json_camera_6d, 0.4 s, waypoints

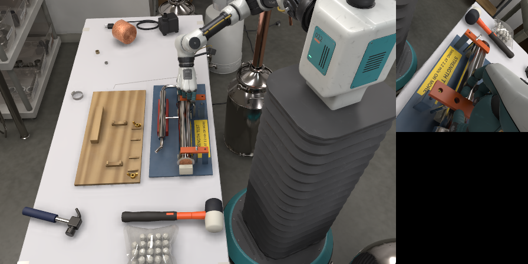R -26 -133 1456, 0 64 77, 6 77 -64, 12, tips 17 27 108, 19 62 109, 7 45 62, -10 43 56, -22 42 51. Base. Camera 1870, 0 -66 -76
{"arm": {"position": [-0.026, -0.133, 1.456], "rotation": [0.998, -0.049, 0.041, 0.064, 0.768, -0.637], "gripper": 0.012, "thumb": [0.017, 0.027, 0.108], "index": [0.019, 0.062, 0.109], "middle": [0.007, 0.045, 0.062], "ring": [-0.010, 0.043, 0.056], "little": [-0.022, 0.042, 0.051]}, "base": [0.000, 0.000, 0.000]}

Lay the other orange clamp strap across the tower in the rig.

{"arm": {"position": [-0.028, -0.134, 1.457], "rotation": [0.998, -0.049, 0.041, 0.064, 0.768, -0.637], "gripper": 0.000, "thumb": [0.017, 0.039, 0.100], "index": [0.021, 0.044, 0.097], "middle": [0.007, 0.045, 0.063], "ring": [-0.010, 0.043, 0.055], "little": [-0.021, 0.041, 0.052]}, "base": [0.000, 0.000, 0.000]}
